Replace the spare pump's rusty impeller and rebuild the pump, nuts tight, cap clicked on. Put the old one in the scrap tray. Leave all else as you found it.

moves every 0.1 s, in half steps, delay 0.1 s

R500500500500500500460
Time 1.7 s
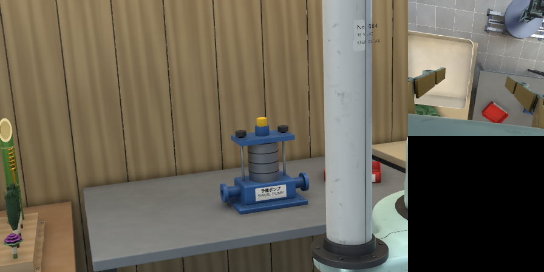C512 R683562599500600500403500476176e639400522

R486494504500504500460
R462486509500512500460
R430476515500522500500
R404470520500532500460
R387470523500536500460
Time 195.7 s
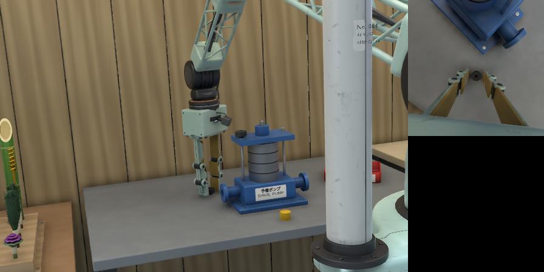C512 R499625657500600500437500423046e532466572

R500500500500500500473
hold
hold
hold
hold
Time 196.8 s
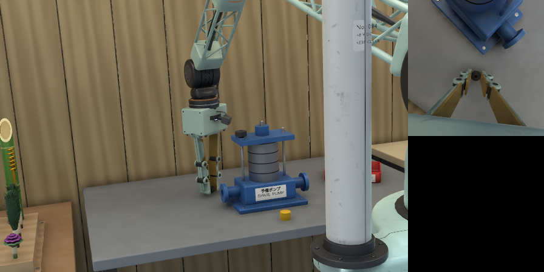C512 R499620657500600500437500422028e532462571

R502396499500454500500
R507382497497436499500
R513378494497428499500
R520384491497424499500
R528386489497422499500
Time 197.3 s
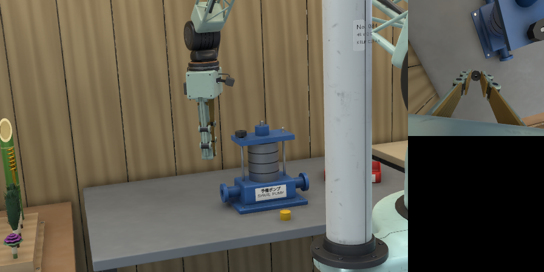C512 R501591656500600501489501401028e537443562

R539392484497424499500
R551400481497426497500
R563412475497428499500
R577428471497428499500
R588450466497430499500
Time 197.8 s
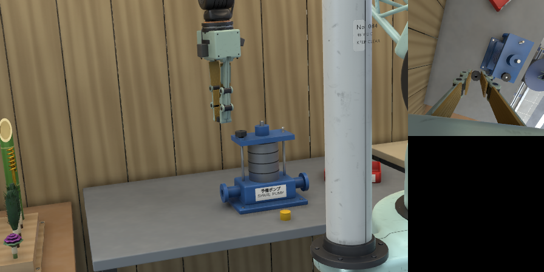C512 R515566651499600501554502416028e548423552

R593466464497432497500
R598484464497432497500
R600496463498432496500
R600508463498432496500
R595514463498434496500
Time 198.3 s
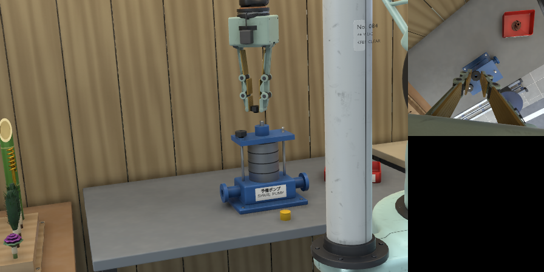C512 R538562642499600501591502458028e559413546

R579526470498442496500
R554536479497454497500
R528536489498472496500
R507528497
R500512500
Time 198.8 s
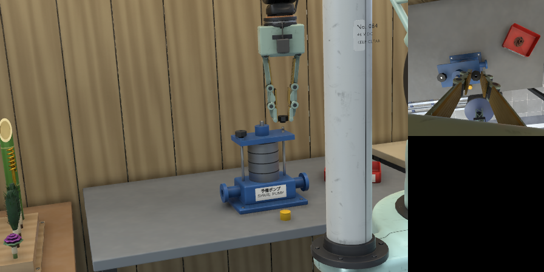C512 R553569636500600500600500498028e568410545

hold
hold
hold
R499506498
R499510498
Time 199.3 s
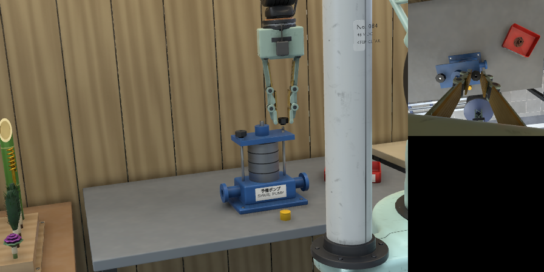C512 R553570636500600500600500498028e567411546

R500514500
R500512500
R500508500
hold
hold
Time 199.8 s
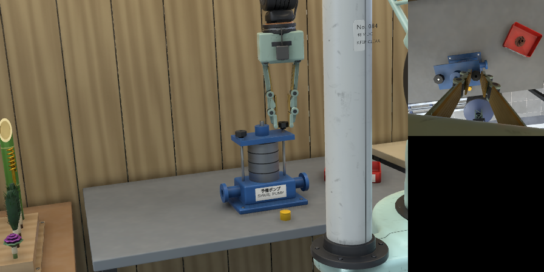C512 R553573636500600500600500497028e567412547

R500510500
R500518500500506500500
R500516500500534500500
R500504500500564500500
R500504500500580500500
R500504500500584500500
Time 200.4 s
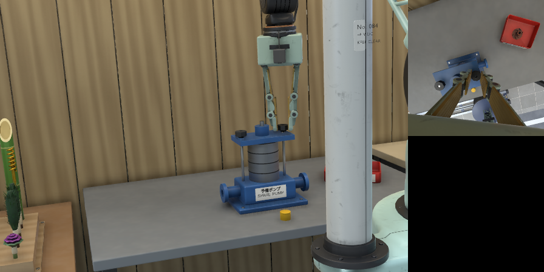C512 R553575636500600500597500474028e567413548

R500504500500584500500
R500504500500586500500
R500504500500586500500
R500504500500584500500
R500504500500584500500
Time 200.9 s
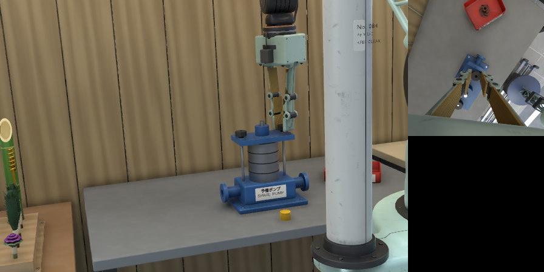C512 R553575636500600500552500414028e567413548

R500504500500584500500
R500504500500584500500
R500504500500586500500
R498504501500586500500
R498504501500584500500
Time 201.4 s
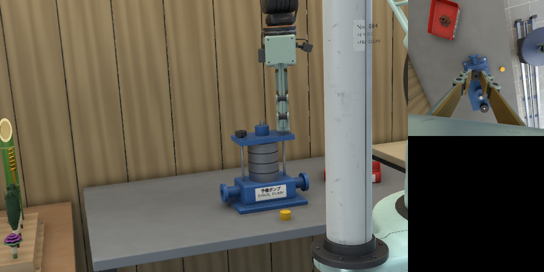C512 R553575636500600500478500402028e567413548

R498504501500584500500
R500504500502586499500
R500504500500586500500
R500504500500584500500
R498504501502584499500
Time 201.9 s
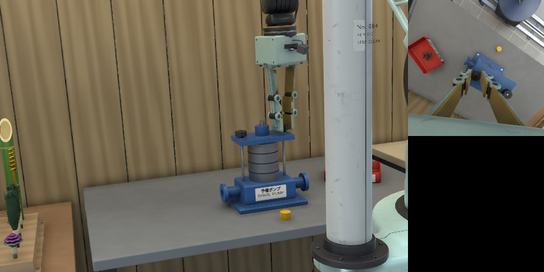C512 R553575636500600500412500452028e567413548

R498504501500584500500
R498504501500586500500
R500504500500584500500
R500504500500584500500
R500504500500584500500
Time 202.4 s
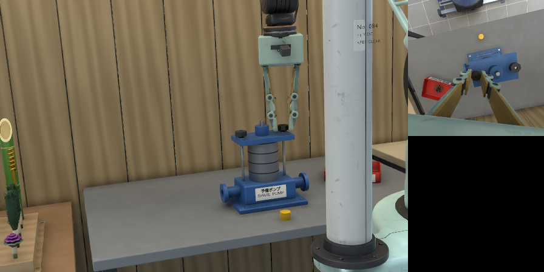C512 R553575636500600500403500526028e567413548

R500504500500586500500
R500504500500586500500
R500504500500584500500
R500504500500584500500
R500504500500586500500
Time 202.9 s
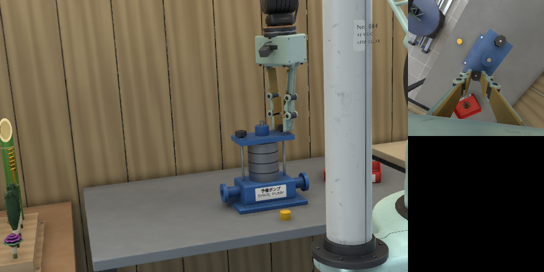C512 R552575636500600500442500581028e567413548

R500504500500586500500
R500504500500586500500
R500504500500576500500
R500504500500544500500
hold
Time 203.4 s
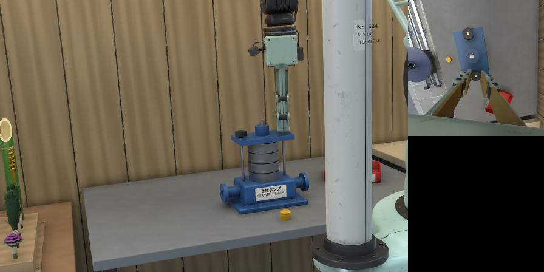C512 R552575636500600500517500598028e567413548

hold
R500504500500500500510
hold
hold
hold
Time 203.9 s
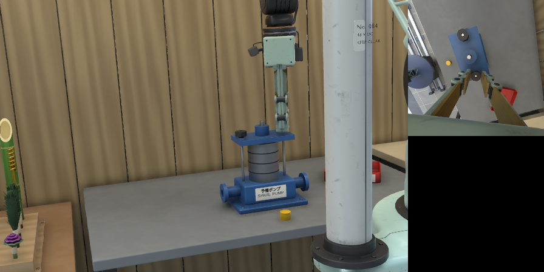C512 R552576636500600500519500598039e567413548

hold
R500498500500476500500
R502498499500444500500
R502496499500422500500
R500498500500416500500
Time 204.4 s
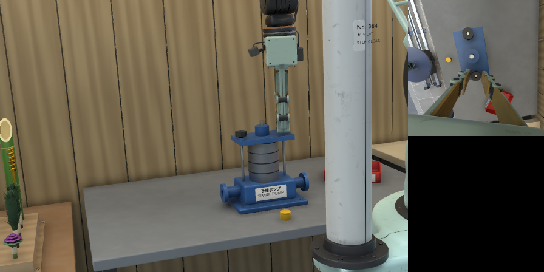C512 R553576636500600500493500600039e567413548

R500498500500416500500
R500500500499416498500
R500500500499416498500
R500500500500418500500
R501500502500418500500
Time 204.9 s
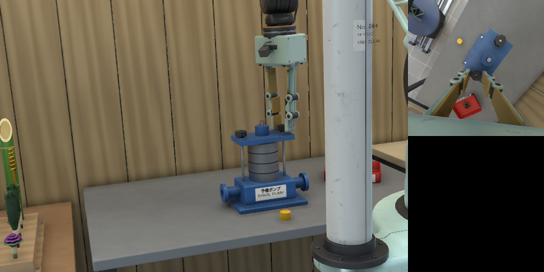C512 R552575636500600500425500566039e567413548

R500500500500416500500
R498500501500416500500
R500500500500418500500
R500500500500418500500
R500500500500416500500
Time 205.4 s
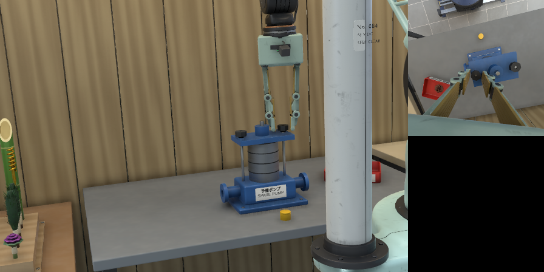C512 R553575636500600500400500504039e567413548

R500500500500416500500
R500500500500416500500
R500500500500418500500
R500500500500418500500
R500500500500416500500
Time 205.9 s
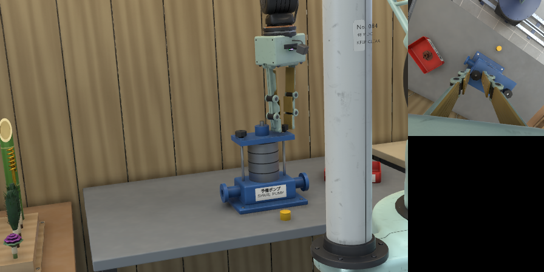C512 R553575636500600500425500433039e567413548

R500500500500416500500
R500500500500418500500
R500500500500418500500
R500500500500416500500
R500500500500416500500
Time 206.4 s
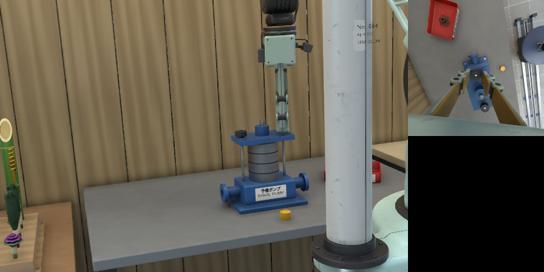C512 R553575636500600500500500400039e567413548

R500500500500418500500
R500500500500418500500
R500500500500416500500
R500500500500416500500
R500500500500418500500
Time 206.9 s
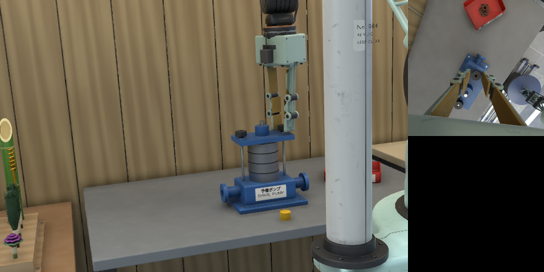C512 R553575636500600500564500423039e567413548

R500500500500420500500
R500500500500426500480
R501500502500450500500
R500500500500478500500
R500500500
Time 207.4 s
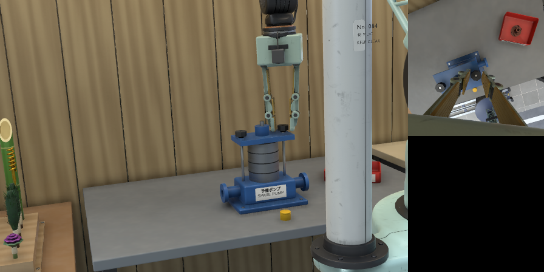C512 R553575636500600500598500478038e567413548

hold
hold
R500500500500502500500
R500500500500526500500
R500500500500558500500
